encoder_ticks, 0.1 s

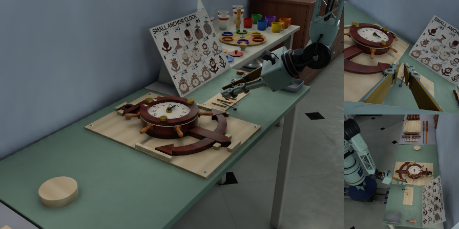R joints 31 41 134 140 53 -17, 779 -244 85, 83 11 -55, 31 -90 30, 18. Torso joints 38. Base. Camera 175 898 657, 53 -71 -46, -80 -60 -1
2398,2516,3571,3636,2648,1854,18,38,0,0,2048

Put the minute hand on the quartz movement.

2400,2550,3607,3736,2750,1956,18,38,0,0,2048
